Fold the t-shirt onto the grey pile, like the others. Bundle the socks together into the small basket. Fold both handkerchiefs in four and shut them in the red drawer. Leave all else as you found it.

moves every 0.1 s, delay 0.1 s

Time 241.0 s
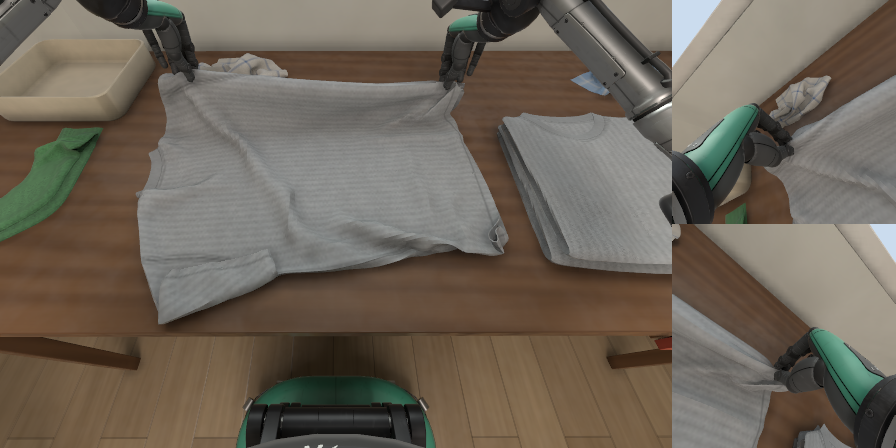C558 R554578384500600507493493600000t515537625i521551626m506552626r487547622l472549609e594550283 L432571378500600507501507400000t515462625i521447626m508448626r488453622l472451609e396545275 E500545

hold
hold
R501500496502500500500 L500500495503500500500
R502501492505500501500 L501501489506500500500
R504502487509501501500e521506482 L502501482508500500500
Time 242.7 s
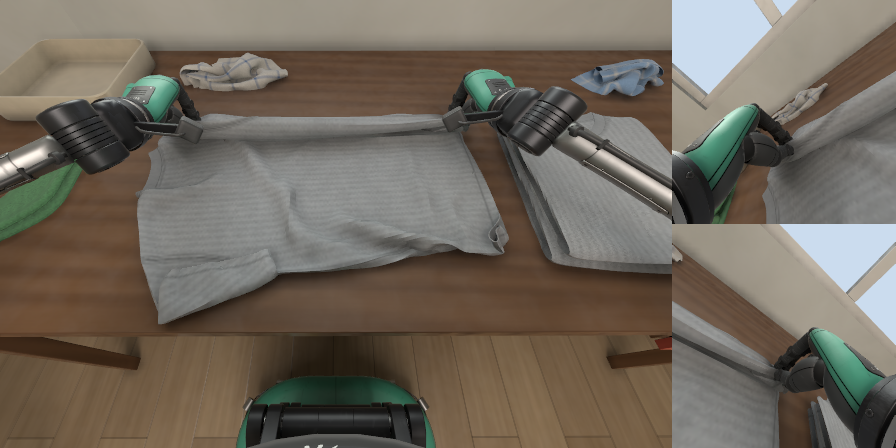C558 R557587367496587548495452587000t515538625i521551626m506551626r487547622l472549609e614559256 L434583355499587549501549413000t515461625i521447626m508447626r488453622l472451609e378548246 E500545

R501509494504500500500 L500513493504500500500
L500507497
R500501499
hold
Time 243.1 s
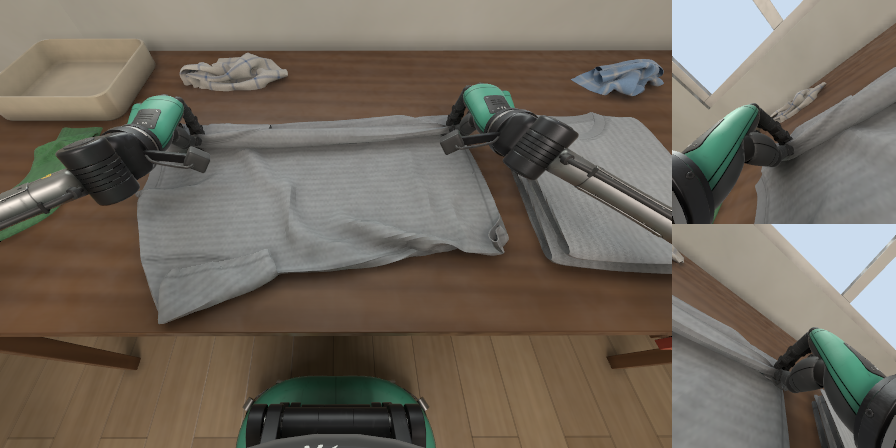C558 R558590365496585553495447585000t515538625i521551626m506551626r487547622l472549609e615561252 L434588353499585553501553415000t515461625i521447626m508447626r488453622l472451609e377549243 E500545

hold
R500500500
hold
R500501499 L500501499
R500503498 L500504498
R501503498 L500505498
hold
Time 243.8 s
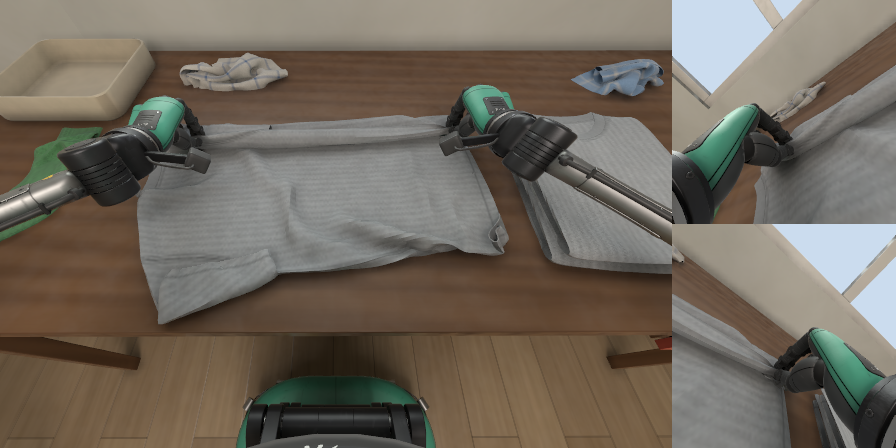C558 R557591364496585553495447585000t515538625i521551626m506551626r487547622l472549609e615561252 L434589352499585553502553415000t515461625i521447626m508447626r488453622l472451609e377549243 E500545

hold
R500500500 L500500500
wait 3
Rt506541477i497475487m499487492l500501500 Lt506458476i497527487m497513493r500499500
Rt503525488i498488494m498497496r499508501l499507501 Lt503474487i498513494m497504496r499492501l498493501
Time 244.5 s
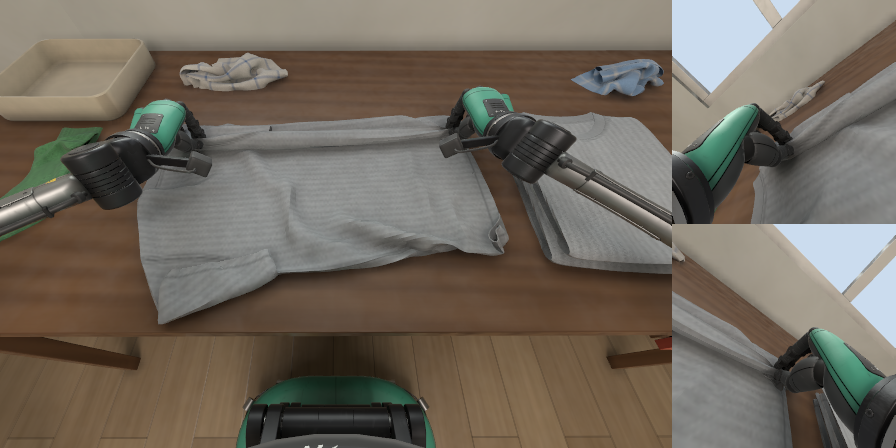C558 R558591364496585552495447585000t515538625i521551626m506551626r487547622l472549609e615561252 L434589352499585553502553415000t515461625i521447626m508447626r488453622l472451609e378550243 E500545

Rt500499498i500510500m499512499r499518501l498519501 Lt500502498i500494499m498490499r499482501l498482501
Rt500484500i500519499m500518500r500521500l499521500 Lt500518500i500483499m499486500r500478500l499478500
Rt500480501i501519499m501516500r501514499l501514499 Lt501520500i501481499m499484500r501486499l502483499
Rt500483501i500514499m500513501r501509499l501508499 Lt500518500i500485499m499487500r501491499l502492499
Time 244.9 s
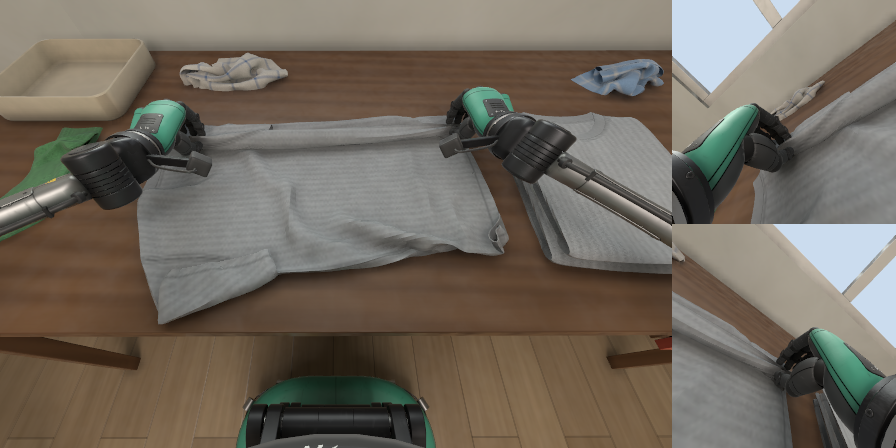C558 R558591364496585552495447585017t515531624i521564625m503563624r487566622l471568610e615561252 L434589352499585553502553415017t515469624i521436626m505436625r487434622l470432610e378550243 E500545

Rt500494500i500505500l501505500 Lt500506500i500495500m500494500l502496499
Rm500503501r500503500 Lm500498500
Rt500501500i500499500 Lt500498500
Ri500499500 Li500501500
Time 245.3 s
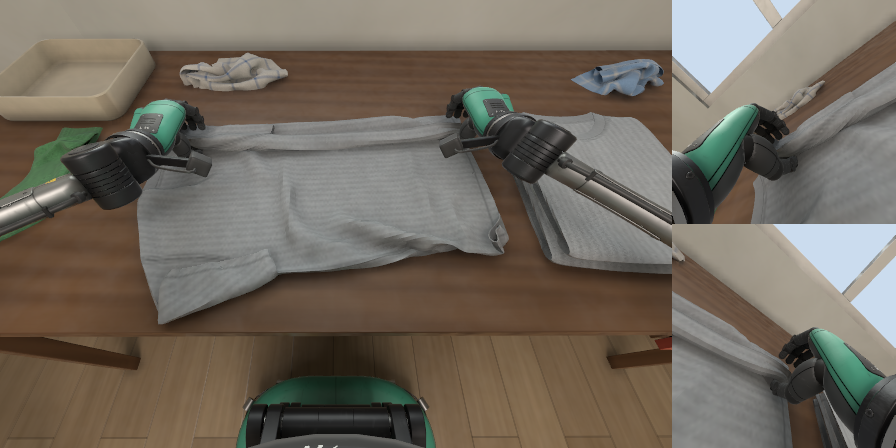C558 R558591364496585552495447585037t515521624i521573625m504572625r487572622l472574610e615561252 L434589352499585553502553415037t515480624i521427626m504428625r488428622l473426609e378550243 E500545

Lt500499500
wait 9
R501494495 L499494494
R502488490 L498487489
R503480486498499499500 L496479488498501501500
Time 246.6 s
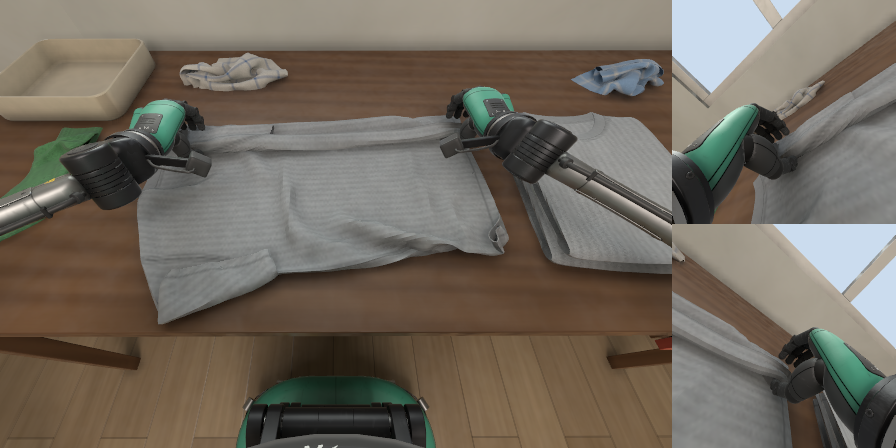C558 R558590363496585552495447585035t515522624i521572625m504572626r487572622l472574610e616561251 L434589351499585553502553415036t515478624i521428626m504428625r488428622l473425609e377549242 E500545

R505474485495499499500 L494474490495502501500
R507470486492499499500 L492471495492502500500
R508470487490499499500 L491471498489502500500
R510469489489499499500 L490470500488503500500
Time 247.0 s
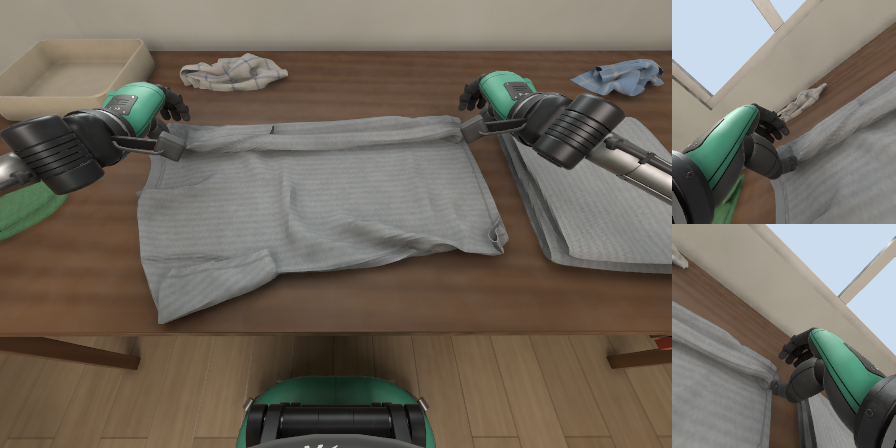C558 R560580357497588547494453588035t515522624i521572625m504572626r487572622l472574610e620553249 L432579347500588547499547412036t515478624i521428626m504428625r488428622l473425609e374541239 E500545

R511469490488499499500 L489470500488503500500
R512468492488499499500 L488469500488503500500
R512468493488498500500e501484507 L487470500489503500500
R510473495490498500500 L489476500491503500500
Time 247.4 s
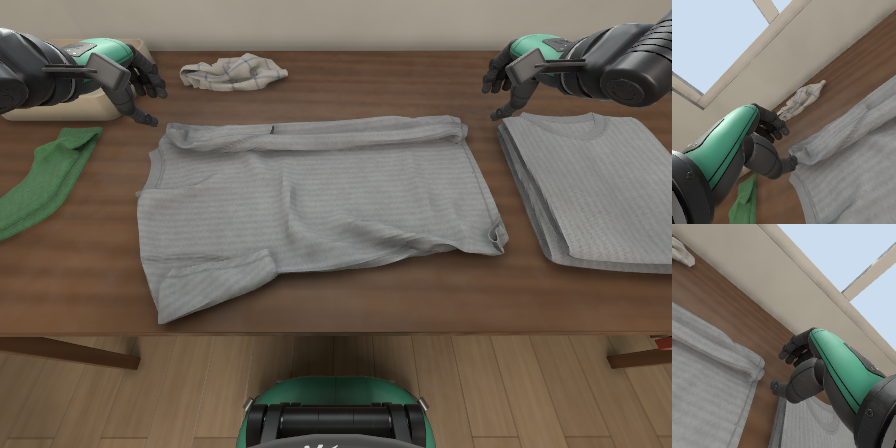C558 R565567353498595532492468594035t515522624i521572625m504572626r487572622l472574610e622545250 L427566347501595531495531405036t515478624i521428626m504428625r488428622l473425609e374537240 E500545

R508480497493499500500 L492482500493502500500e501496506
R504489499 L496490500
R501496500499500500500
hold
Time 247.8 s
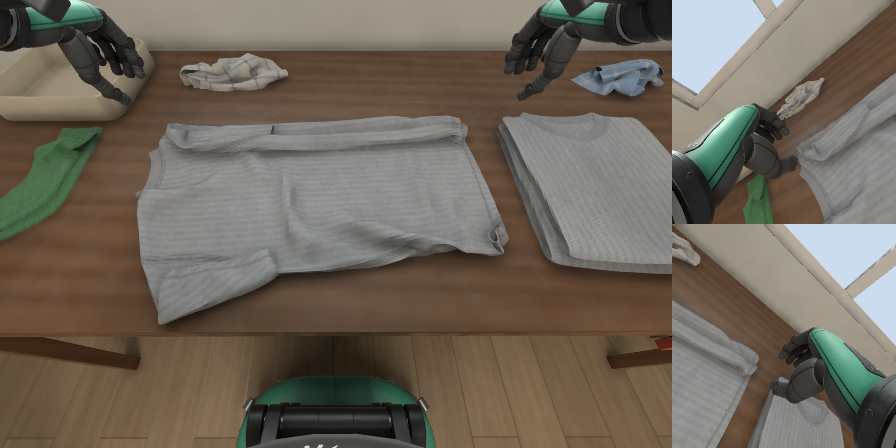C558 R568558351497598522490478597035t515522624i521572625m504572626r487572622l472574610e622541252 L423558347502598521492521403036t515478624i521428626m504428625r488428622l473425609e375535243 E500545

hold
R500499500 L500499500
R501494499e498499500 L499494500e501499500
R501486499e496496500 L499486499e502495500
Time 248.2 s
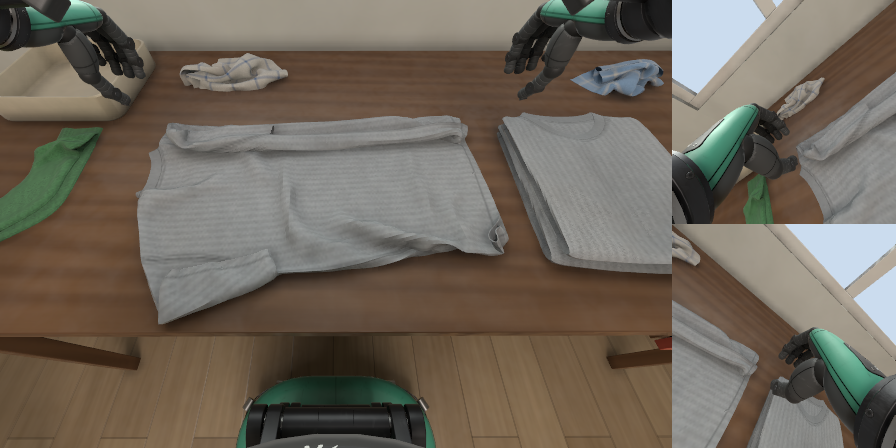C558 R568558351498598521490479597035t515522624i521572625m504572626r487572622l472574610e622542253 L423558347502598521493521403036t515478624i521428626m504428625r488428622l473425609e375535243 E500545

R500479499501500500500e495489499 L500479498e503488499
R500475498e494486500 L500474498501500501500e504485500
R500470499e493485502 L500470499e505486502
R500475500e493486501 L500476500500500500500e505487502
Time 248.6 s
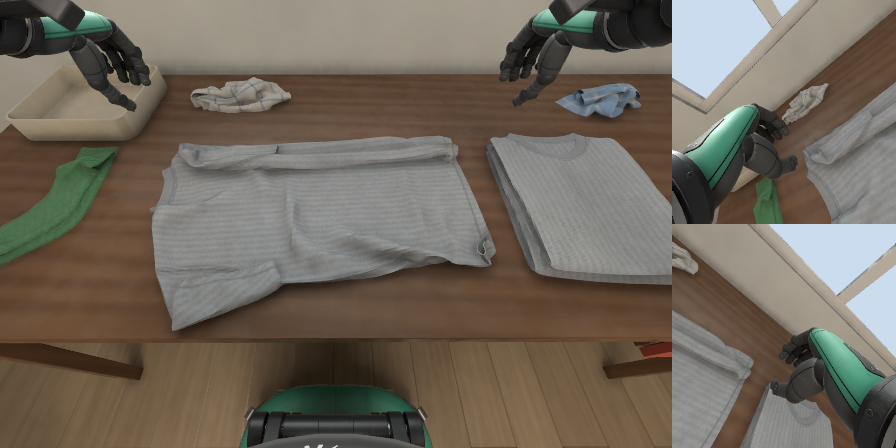C556 R568558355498598522490478597035t515522624i521572625m504572626r487572622l472574610e620548257 L423558351501598522492522403036t515478624i521428626m504428625r488428622l473425609e376541247 E500545

R500480501e494484499 L500480501e504485500
R500481501e495483498 L500480501e504484500
R500479500e495484499 L501479500e504485500
R500481499e495485499 L500481500e504486500
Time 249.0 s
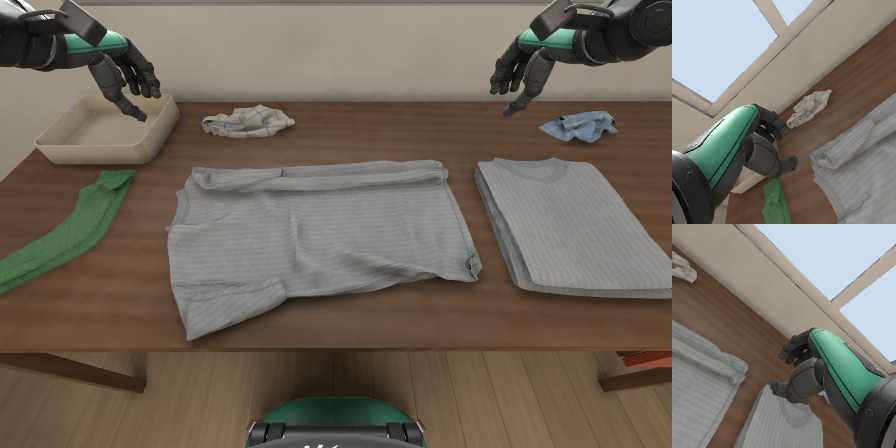C553 R568559360498598522490478597035t515522624i521572625m504572626r487572622l472574610e618552261 L423559355501598522492522403036t515478624i521428626m504428625r488428622l473425609e378546252 E500545

R500483500e495486499 L500483500e504487500
R500483501e494486500 L500483500e505488501
R500484501e494487500 L500484501499500500500e505488501
R500488500e494489498 L500488501e505489500
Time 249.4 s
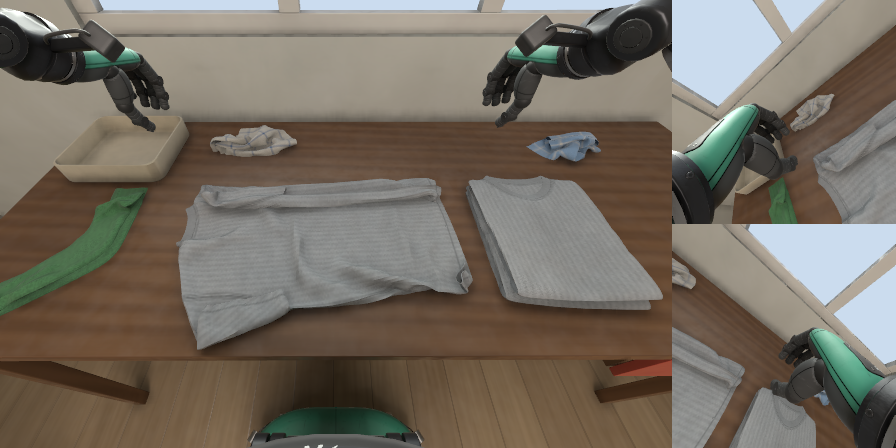C551 R568561363498598522490478597035t515522624i521572625m504572626r487572622l472574610e615556265 L423561359501598522492522403036t515478624i521428626m504428625r488428622l473425609e380550256 E500545

R500495500499500500500e494495499 Le505496499
Re496500500
hold
hold
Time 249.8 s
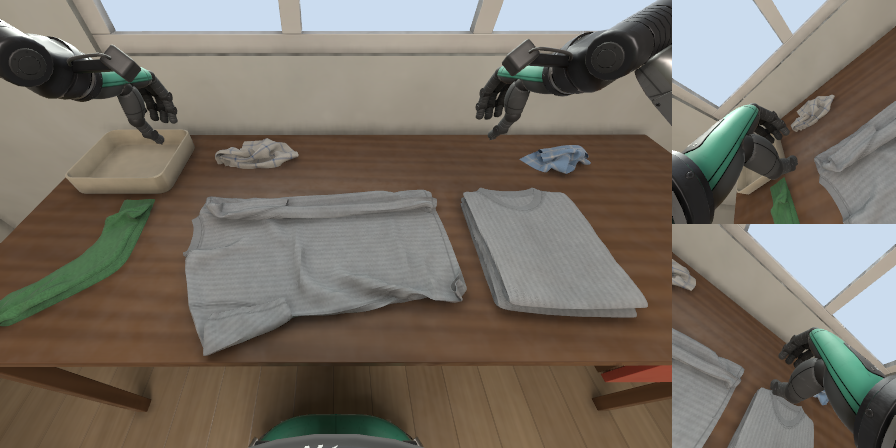C550 R568565366497598521490479597035t515522624i521572625m504572626r487572622l472574610e613558266 L423565361501598521492521403036t515478624i521428626m504428625r488428622l473425609e381553258 E500545

R500498500
hold
B494500500
B480500501
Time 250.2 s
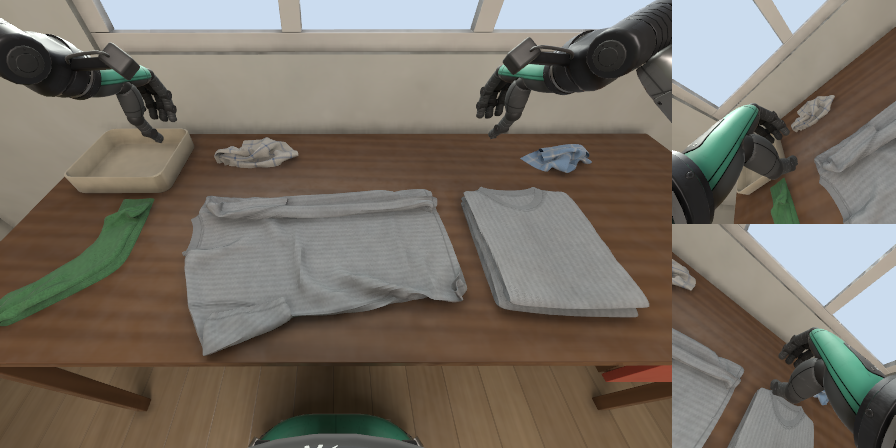C550 R568565365498598521490479597035t515522624i521572625m504572626r487572622l472574610e613559266 L423565361501598521492521403036t515478624i521428626m504428625r488428622l473425609e381553258 E500545

B464500501
B455500502
B453499502
B460499501
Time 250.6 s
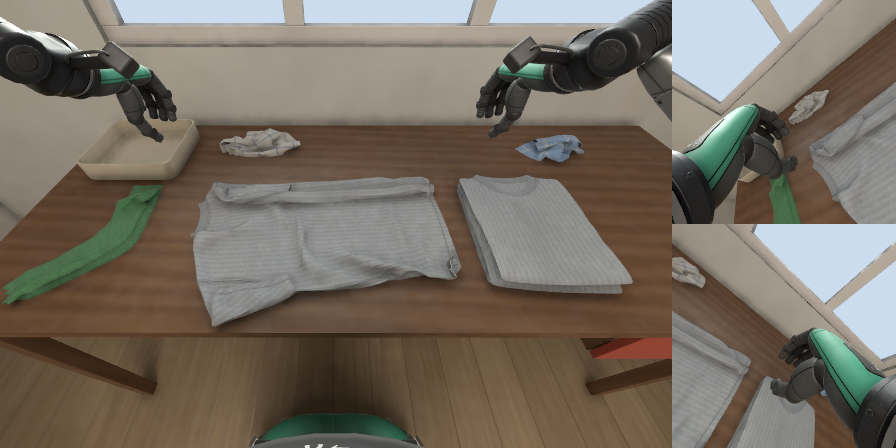C550 R568565365498598521490479597035t515522624i521572625m504572626r487572622l472574610e613559269 L423565361501598521492521403036t515478624i521428626m504428625r488428622l473425609e381553261 E500545

B475500501
hold
hold
R499503506
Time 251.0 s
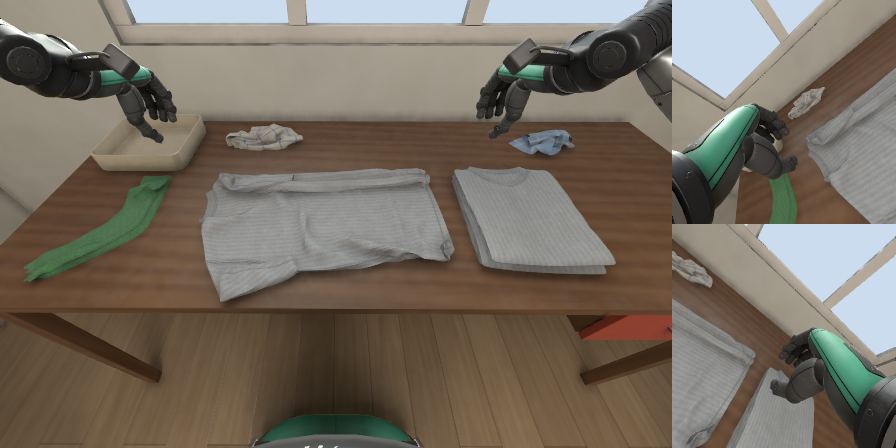C550 R568564366498598521490478597035t515522624i521572625m504572626r487572622l472574610e613559267 L423564361501598522492522403036t515478624i521428626m504428625r488428622l473425609e381553258 E500545

hold
hold
hold
hold
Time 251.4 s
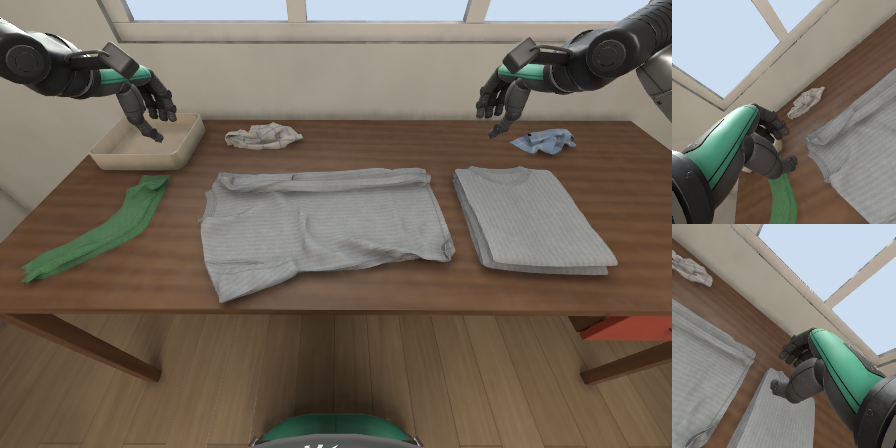C550 R568564366498598521490479597035t515522624i521572625m504572626r487572622l472574610e613559267 L423564361501598521492521403036t515478624i521428626m504428625r488428622l473425609e381553259 E500545

hold
hold
hold
R499505495 L503505493499501500500
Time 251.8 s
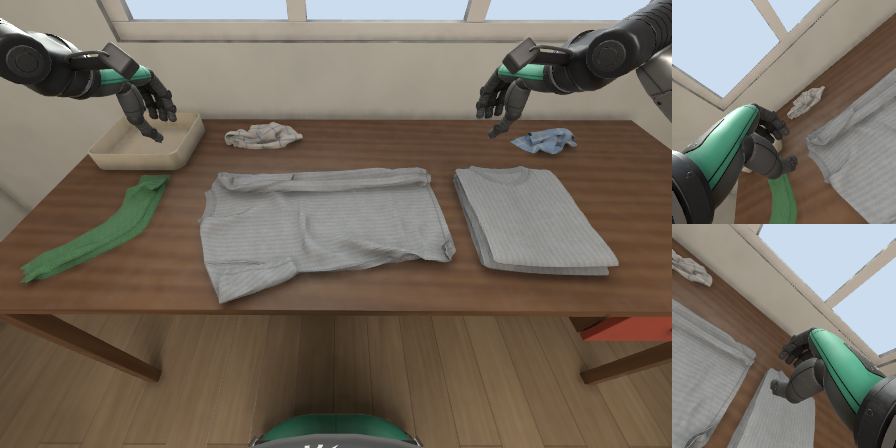C550 R568565365498598521490479597035t515522624i521572625m504572626r487572622l472574610e613558266 L423565361501598521492521403036t515478624i521428626m504428625r488428622l473425609e381553257 E500545

R497513492499500500500 L507513488
R496522489497499500500 L510521483498502501500
R494527487496499500500 L513527479497503501500
R494529485496499499500 L514530477496503500500
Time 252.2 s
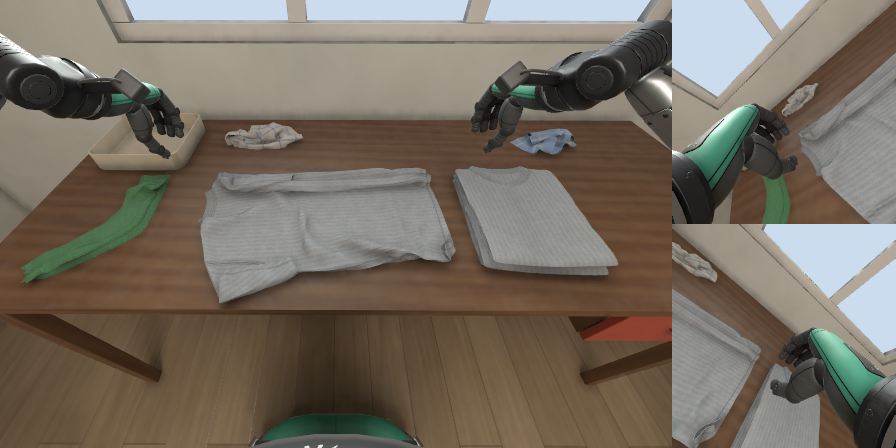C550 R567572362498598518489482598035t515522624i521572625m504572626r487572622l472574610e614560264 L427572356501598519490519402036t515478624i521428626m504428625r488428622l473425609e380553254 E500545

R494529484497499499500 L515530476496503500500
R494530485497500500500 L514530476496503501500
R494530485496500500500 L514530476496503501500
R494530485496499499500 L514530476496503500500
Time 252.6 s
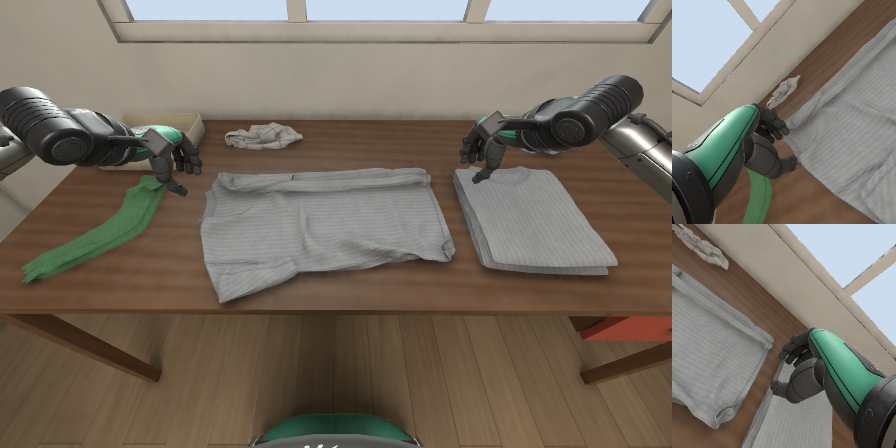C550 R564585355498599514489486598035t515522624i521572625m504572626r487572622l472574610e616562258 L433585345501599513485513402036t515478624i521428626m504428625r488428622l473425609e378553248 E500545

R494530485496499499500 L515530476496503500500
R494529485496499500500 L515530476497503500500
R495529485497499500500 L514530476497503501500
R494530485497499499500 L514530476496503501500
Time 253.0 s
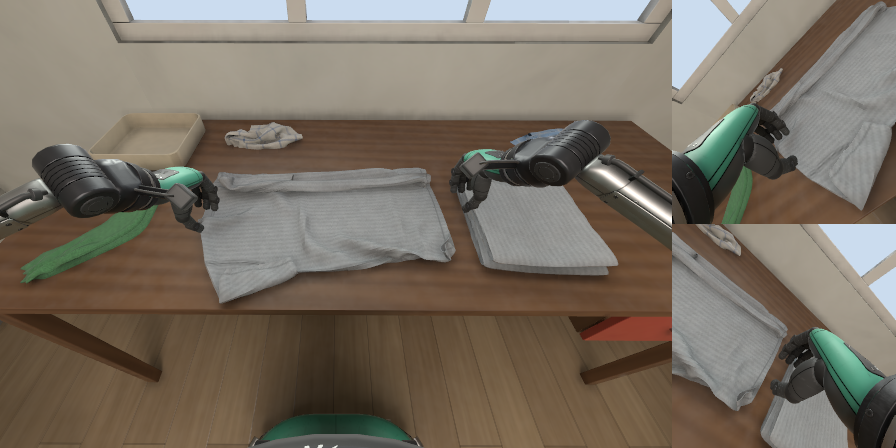C550 R562598348499600508487492599035t515522624i521572625m504572626r487572622l472574610e617564254 L439598334501600508481508402036t515478624i521428626m504428625r488428622l473425609e376553243 E500545

R494530485496500499500 L515530477496503500500
R494530485496500500500 L515530477496503500500
R494529485497499500500 L514529477496503501500
R495523488497499499500 L511523481497502501500
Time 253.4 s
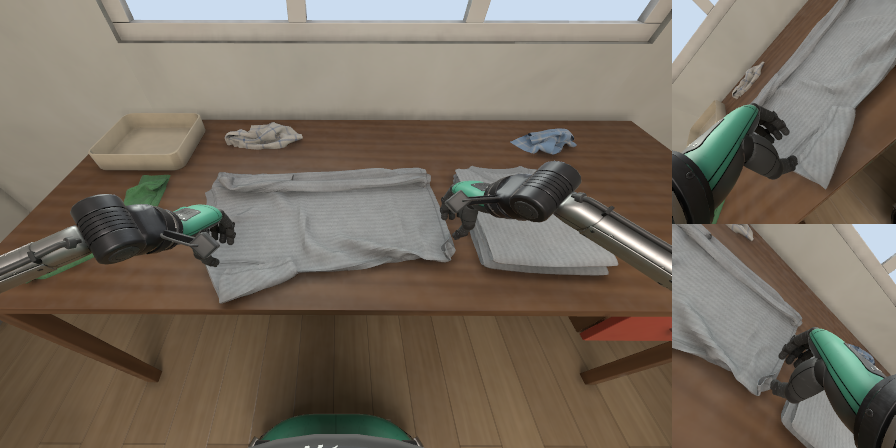C550 R559611341499600502486497599035t515522624i521572625m504572626r487572622l472574610e617567250 L445611324500600503477503403036t515478624i521428626m504428625r488428622l473425609e377555241 E500545

R497516492 L508516486498502500500
R498509496499500500500 L504509493
hold
L500500500
